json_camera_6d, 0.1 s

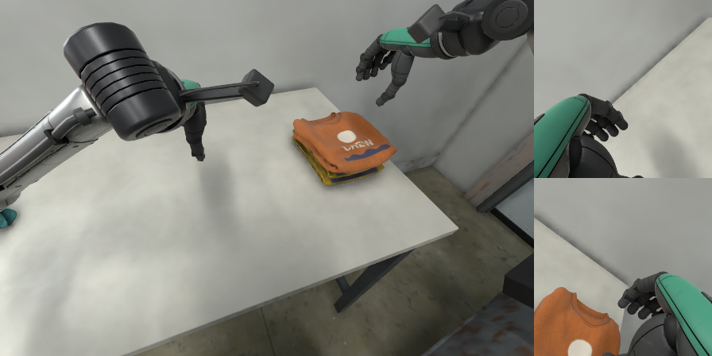R 209 -182 450, -11 46 88, -31 -86 41, 57, tips 15 11 124, 21 83 125, 4 83 125, -13 83 121, -28 86 109. L -117 -72 393, -6 46 89, 16 88 -45, 58, tips 15 -10 125, 21 -83 126, 4 -83 125, -12 -83 122, -28 -85 109. Base. Head -4 36. Camera 422, 1 -67 -74
{"right": {"position": [0.209, -0.182, 0.450], "rotation": [-0.944, 0.232, -0.236, -0.313, -0.856, 0.410], "gripper": 0.057, "thumb": [0.015, 0.011, 0.124], "index": [0.021, 0.083, 0.125], "middle": [0.004, 0.083, 0.125], "ring": [-0.013, 0.083, 0.121], "little": [-0.028, 0.086, 0.109]}, "left": {"position": [-0.117, -0.072, 0.393], "rotation": [0.986, -0.114, 0.122, 0.157, 0.880, -0.449], "gripper": 0.058, "thumb": [0.015, -0.010, 0.125], "index": [0.021, -0.083, 0.126], "middle": [0.004, -0.083, 0.125], "ring": [-0.012, -0.083, 0.122], "little": [-0.028, -0.085, 0.109]}, "base": [0.000, 0.000, 0.000], "head": [-0.068, 0.630]}

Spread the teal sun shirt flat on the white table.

{"right": {"position": [0.208, -0.181, 0.449], "rotation": [-0.944, 0.233, -0.234, -0.314, -0.857, 0.410], "gripper": 0.057, "thumb": [0.015, 0.011, 0.124], "index": [0.021, 0.083, 0.125], "middle": [0.004, 0.083, 0.125], "ring": [-0.013, 0.083, 0.121], "little": [-0.027, 0.086, 0.109]}, "left": {"position": [-0.118, -0.072, 0.391], "rotation": [0.986, -0.115, 0.120, 0.157, 0.880, -0.448], "gripper": 0.058, "thumb": [0.015, -0.010, 0.125], "index": [0.021, -0.083, 0.126], "middle": [0.004, -0.082, 0.125], "ring": [-0.012, -0.083, 0.122], "little": [-0.028, -0.085, 0.109]}, "base": [-0.012, 0.043, 0.052], "head": [-0.069, 0.631]}
